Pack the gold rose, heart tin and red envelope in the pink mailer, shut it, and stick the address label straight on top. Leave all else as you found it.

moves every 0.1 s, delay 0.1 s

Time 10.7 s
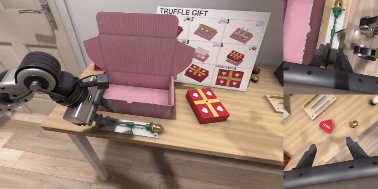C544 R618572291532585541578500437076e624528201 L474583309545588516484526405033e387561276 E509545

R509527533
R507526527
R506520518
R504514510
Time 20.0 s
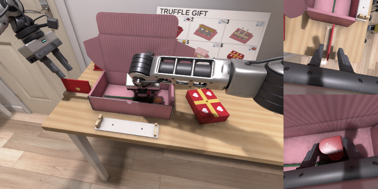C544 R499594351504586552600499494063e563538294 L429570348540591493482500402036e387543286 E509545

L505513500500497500494
L507519500500497500500
L508521500500498500496
L508519499
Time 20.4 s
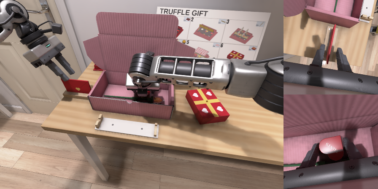C544 R499594351504586552600499494063e563538294 L431576348540591494486500401025e387545285 E509545

L507515499
L504508499
hold
L500500500
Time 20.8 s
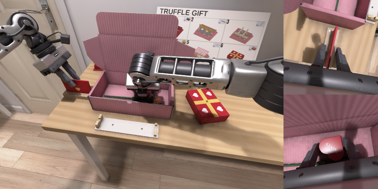C544 R499594351504586552600499494063e563538294 L433581347540591494486500401025e387547285 E509545

L500500500500500500481
hold
hold
L500500500500500500497
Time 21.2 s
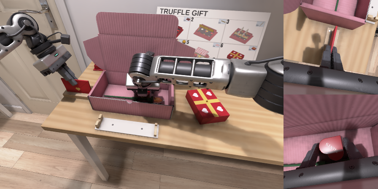C544 R499594351504586552600499494063e563538294 L433581347540591494486500401004e387547285 E509545

hold
hold
L500494501500500500509
L500486501
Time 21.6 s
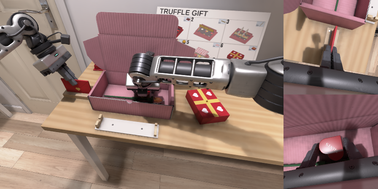C544 R499594351504586552600499494063e563538294 L433581347540591494486500401003e387547285 E509545

L500476500
L500469500
L500465500
L500466500
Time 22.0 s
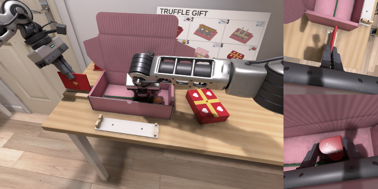C544 R499594351504586552600499494063e563538294 L433570348540591494486500401004e388543287 E509545

L500473500e502487506
L500482500e499487502
R500500500 L500491500
hold
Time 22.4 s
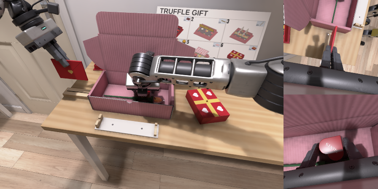C544 R499594351504586552600499494063e563538294 L433559348540591494486500401004e388538289 E509545

hold
R500493500
R500484500e501489501
R500472498e503482501
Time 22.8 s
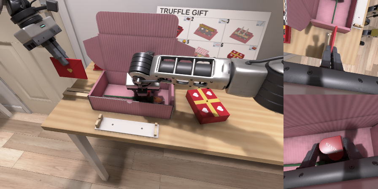C544 R499592351504586552600499494063e563536294 L433559348540591494486500401004e388538289 E509545

R500463494
R500455489500498500500 L506500499502500500500
R501452485500496500497 L513500499504500500500
R508459487499490500500 L523500499507500499500
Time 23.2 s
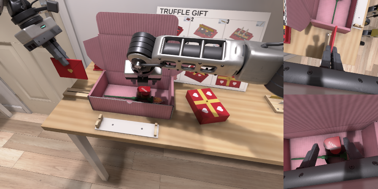C544 R499575348503585552600499496063e566526294 L435560347540591496486502401004e388538289 E509545

R514470490499484500496 L532501499510500498500
R518480494499481499500 L541502499512500498500
R517485496499481499497 L547501498514500498500
R517487497499481499500 L550501498514500497500
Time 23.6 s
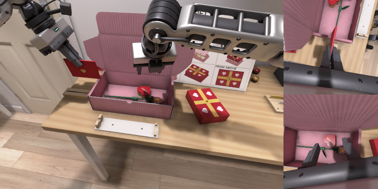C544 R505563344491586550598499519054e578522291 L450560347542590510486517402004e389541289 E509545

R518488497499481500497 L549502499515501497500
R518488497499481500500 L544508500516501498500
R518488496499481499500 L537516502516500497500
R518488496499481499500 L523528505516500497500
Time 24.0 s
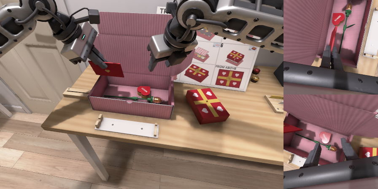C544 R512558342478587545589499546051e589522285 L470563347545584530486539409004e392546291 E509545

R518488496499481499495 L511538508516500497500
R518488496499480500500 L503539508513500498500
R519488496499480500500 L500534506510500498500
R519488496499481499500 L500525503506500499500
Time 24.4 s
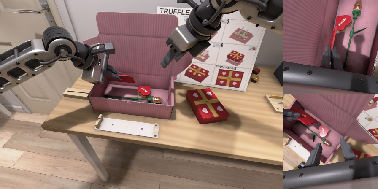C544 R520552340467587536572499569046e597523281 L475578350548575546488558419004e389553285 E509545

R519488495499481499495 L500517501503500500540
R519487495499481499500 L499508500501500500540
R519488495499481499497 L499503500500500500524
R518488495499480499500 L499501500498500501500
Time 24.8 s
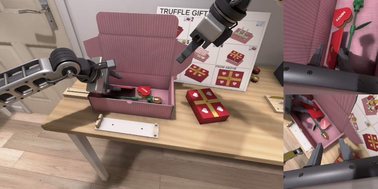C544 R529547338460588524550499587038e600523278 L475584350549572550488562422045e389555283 E509545

R519488497499480499500 L500503499495500501500
R521488505500481500500 L500504497491500501500
R521490515500483500500 L499506496488500502500
R517495527499488499500 L499509494485500502500
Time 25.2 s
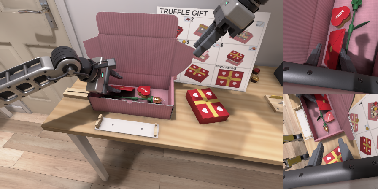C544 R538542339455589511523500597038e599521279 L474585350547577543487554417045e391555286 E509545

R511499534500494499497 L499511492483500502500
R506502530500498499497 L499509491484500503500
R504502521 L499507490487500503500
R501501511 L499503491490500502500
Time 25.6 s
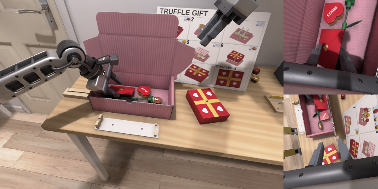C544 R542541351455589506515501599035e589519285 L474589346544587523486533407045e394554289 E509545

L498500493493500501500
L499499496
hold
hold
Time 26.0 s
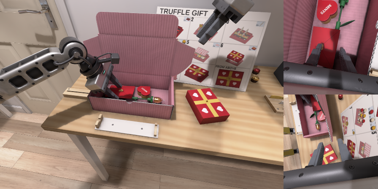C544 R542541353455589506515501599035e588518286 L474590343543589516485525404045e395554290 E509545

hold
L500493501
L500485500
L500474498
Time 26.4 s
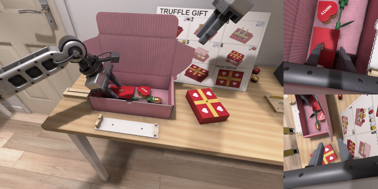C544 R542541353455589506515501599035e588518286 L474587343543589516485525404045e395553290 E509545

L498465495
L496456491499500500500
L492452489498500500497
L482454495496500500500
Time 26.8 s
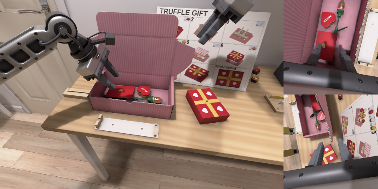C544 R542541353455589506515501599035e588518286 L472569340543589515486524404044e394546292 E509545

L471459503494500499497
L464464510492500499500
L461468514491501499497
L460471517491501500500
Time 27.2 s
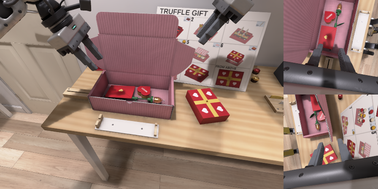C544 R542541353455589506515501599035e588518286 L457553343544589506486513402038e392539293 E509545

L461473519491500500500e505478508
L466476526492500500500e509470511
Re500499500 L473480534493500500500e518466516
L485489539496500500500e527468520
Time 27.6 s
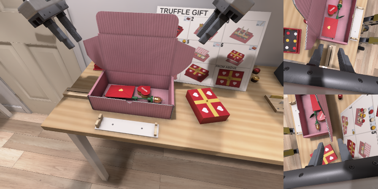C544 R542541353455589506515501599035e588518286 L443542354545589494485501401038e397527298 E509545

L496497539e532475520
L501501531
L503502520
L502503510
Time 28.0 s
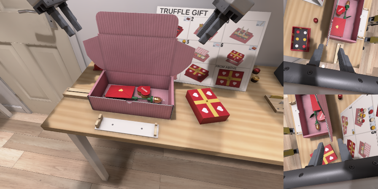C544 R542541353455589506515501599035e588518286 L442541367546589493485500401038e409519305 E509545

hold
hold
L500500501
hold
hold
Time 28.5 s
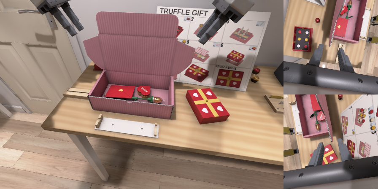C544 R542541353455589506515501599035e588518286 L442541368545589493485500401038e410519305 E509545

R497506501 L503506499499500500497
R494513501501500500492 L507513499
R490521502 L511521499
R488524502500500500495 L513525498
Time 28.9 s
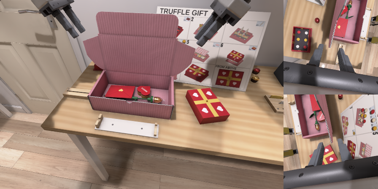C544 R540545353455589507515500599027e588521286 L444545368545589493485499401038e409522305 E509545

R488521502 L511522498
R492516501 L508516498
R496508500 L504508499500500501486
hold
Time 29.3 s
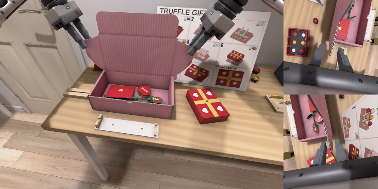C544 R536553354455589507515500599022e588525287 L448553367545589493485499401023e407526304 E509545

hold
R500500500500500500485 L500500500500500500485
hold
hold
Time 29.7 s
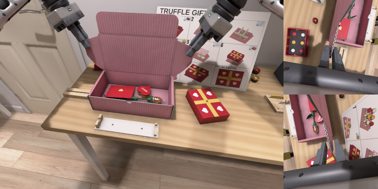C544 R536553354455589507515500599004e588525287 L448553367544589493485499401005e407526305 E509545

hold
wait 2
R500500499500503500497 L500499499500498499497
R500500498500506500500 L500499497500495499500
R499500496500509500500 L500500496500490500500
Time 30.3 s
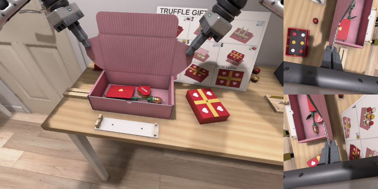C544 R536553353455589509519500598002e589525286 L448553366545589494489499401002e406527304 E509545

R499500495500513500500 L500499495500487500500
R498500494501516500500 L500499493501484499500
R497500493501518500508 L501499492501482499508
R497500492501519500500 L502499492500481499500
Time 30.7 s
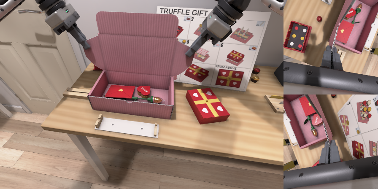C544 R535553351459589519540499591002e595525282 L448553364545589506511501401002e397529298 E509545

R496500493501519501500 L502500492500481499500
R495500493501519501500 L502500491501481499500
R494500493501519500508 L503500491502481499500
R494501492502519500500e506494495 L503500492502481499508
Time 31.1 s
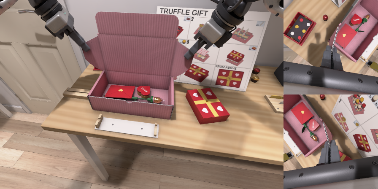C544 R533553348466588532565498576003e599525279 L449553360542588520539502408003e390530292 E509545

R494501493502519501500e504492496 L504501492502481499500
R494501493502519501500e502495498 L504501491501481499500
R493501494502519500500e497496502 L505502492501481498500
R493501494501519500500e496495503 L505501493501481498500
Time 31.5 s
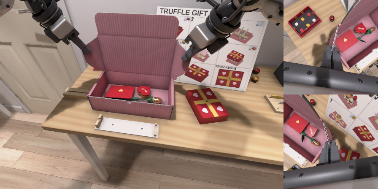C544 R531554345474587542581496558003e600523278 L450554357537587532560504420003e387531288 E509545

R492502494501519500500e493494505 L505502492501481499500
R492502495502519501500 L506501492502482499500
R492503495503518501500 L506501493502482498500
R492503496503518501500 L506502494502482497500
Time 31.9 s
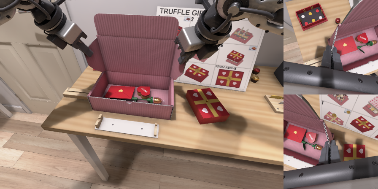C544 R528554342488585552596496529003e597520280 L453554354527585546582505444003e385530286 E509545

R492503496503518501500 L506502494502482497500
R492503496503518502500 L507503493503482497500
R492504496504518502500 L507503493503482496500
R492504496504518502500 L507503494503482496500
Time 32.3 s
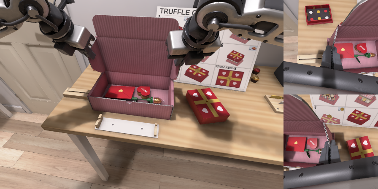C544 R525555341501581558600498502003e591519284 L455555351516581556595503469003e386531287 E509545

R492505495504517503500 L507504494503484496500
R493509492504513503500 L505508490503487496500
R493514487503509502500 L502513486502491497500
R495519484502504501500 L500518484502497498500
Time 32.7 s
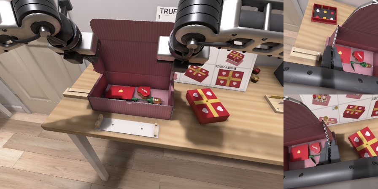C544 R522558337511577563598501482003e586520287 L457558347508577563599499488003e387533288 E509545

R497522484503500500500 L498521484503500499500
R498525485503497500500 L498524486503502499500
R498526488502497499500 L498525488502503500500e490504486
R499524492502498499500 L499523491502502500500
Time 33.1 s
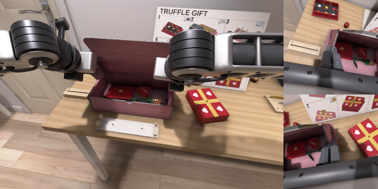C544 R521566331510573567599502483003e587525287 L456566340510573567599498487003e382535282 E509545

R499519495502499500500 L499519494502502500500
R499512497 L500512497
hold
R499503501499499500500
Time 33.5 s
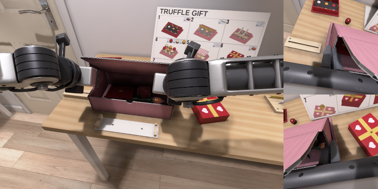C544 R521571329510571569599502483003e587528287 L456571339511571569599498486003e381537280 E509545

R500502501 L500502500499500500500
hold
R500502501
R500502501499500500506 L501502501499501500521
hold
L500501501
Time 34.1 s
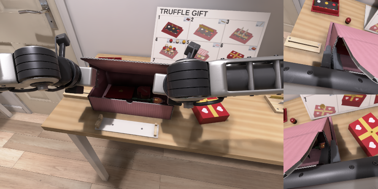C544 R521571329510571569599502484003e587528287 L456571339511572569599498486023e381537280 E509545

hold
L499499500
L499495496
L497489490
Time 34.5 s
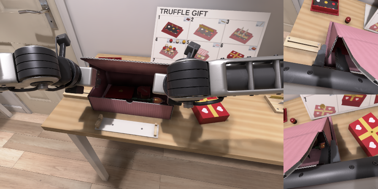C544 R520571329510571569599502484002e587528287 L456571338511572569599498486024e381536280 E509545

L493480485
L487474484499500501500
L474472495496500502500
L465473510494500502521
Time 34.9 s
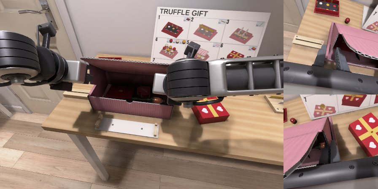C544 R520571329510571569599502484002e587528287 L449561333510574567599499486024e376531273 E509545

L476475527491500502500
L495478538488500502537
L513485543487501502500e531496550
L525493541487500502515e538495552
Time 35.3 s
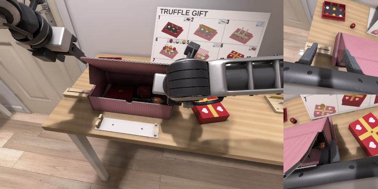C544 R520571329510571569599502484002e587528287 L445551347509584554599499485065e382529282 E509545

L535505536489500502500e542497548
L541515530492500502511
L543523524494500502500
L544527519495499501510
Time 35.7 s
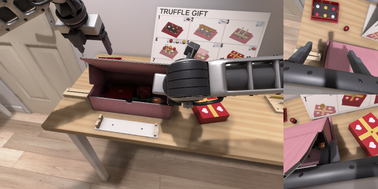C544 R520571329510571569599502484002e587528287 L462556360507591541599500485092e400529300 E509545

L544529517496499501500
L543530516496500501508
L540531513496500501500
L534533511497500500500
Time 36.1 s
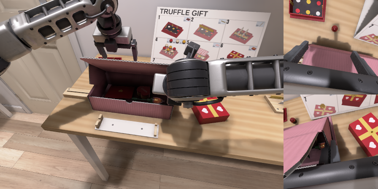C544 R520571329510571569599502484002e587528287 L480568367505594535599500485110e418533309 E509545

L520534505
L507532500500500500500
L501526496
L500518495
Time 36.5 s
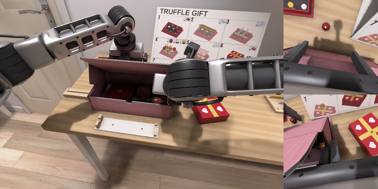C544 R520571329510572569599502484002e587528287 L485582367505594533599500485110e423538310 E509545

L499509496
hold
hold
hold
R500501501500500500521
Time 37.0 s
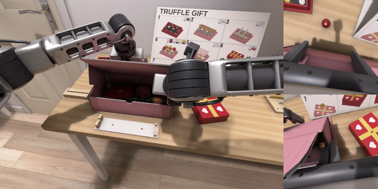C544 R520572329510572569599502484002e587528287 L485583366505594533599500485110e422539310 E509545

hold
hold
hold
R500497498
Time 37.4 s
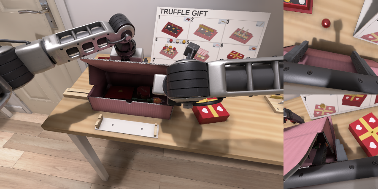C544 R520572329510571569599502484023e587528287 L485583366505594533599500485110e422539310 E509545

R499493494
R498487488e499489500
R496481482 Le499500500
R488478477499500499497 L500502500501500500500
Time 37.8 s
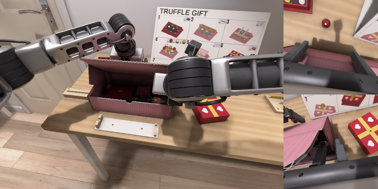C544 R520567325510571569599502484023e586523287 L485582366505594533599500485110e422538310 E509545

R475478476e471472510 L500500501504500499500
R465482476499500499497e460460510 L500501500506500499500
R461482477499499499500e454451504 L500501501509500499500
R461481479500499500492e454456499 L500501501509500499500
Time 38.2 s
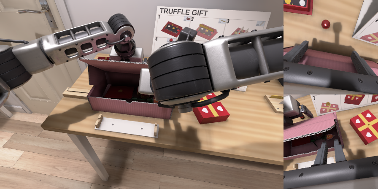C544 R509559315510572568599501485018e571508290 L485583367506592538599500486110e420539309 E509545

R462477484501500500500e456460494 L500501500507500499500
R466474493502500499490e463469492 L500501501505500499500
R474473502504500499500 L500502500
R484478509504499500500
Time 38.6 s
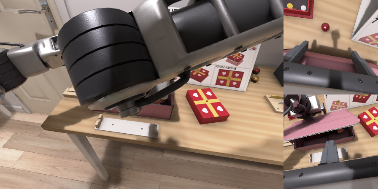C544 R493548310511570570599500485000e555495288 L485582367507589546599500486110e418540308 E509545

R492486512
R497494510501500500500
R499498506
hold
